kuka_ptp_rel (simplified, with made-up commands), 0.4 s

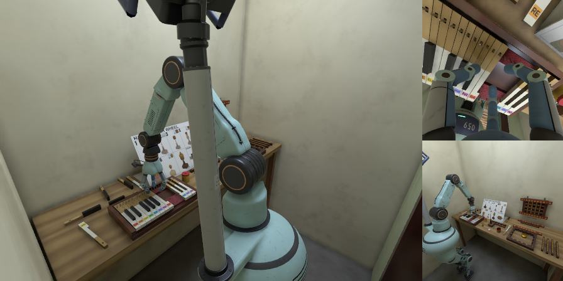R joints -6 28 115 2 31 93, 422 54 79, -2 3 -100, 2 -100 -3, 49, tips 0 -33 146, 28 16 147, -28 16 147. Torso joints 283. Base. Camera -316 488 649, 61 -70 -37, -75 -66 1

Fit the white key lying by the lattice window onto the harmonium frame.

PTP_REL {A1 0.51, A2 -2.89, A3 -0.53, A4 -0.03, A5 3.08, A6 -0.42}
GRIP(48.9)
